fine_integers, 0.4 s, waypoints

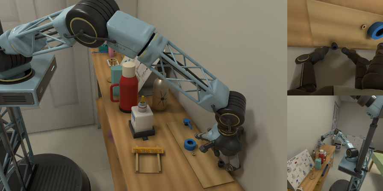R 875 -335 50, 20 19 -96, -30 94 13, 41, tips 0 -34 176, 30 124 157, 0 31 178, -30 124 157. Base. Camera 500 -932 714, 10 84 -53, 100 -9 4
87472,-33461,4956,-4259,28764,2367,4107,0,-3353,17594,3034,12433,15711,0,3084,17843,-3034,12434,15708,0,0,0

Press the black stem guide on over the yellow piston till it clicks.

87472,-33461,3356,-4390,28818,2360,2609,0,-2609,17591,3034,12417,15795,0,2186,17842,-3034,12383,15776,-85,0,6
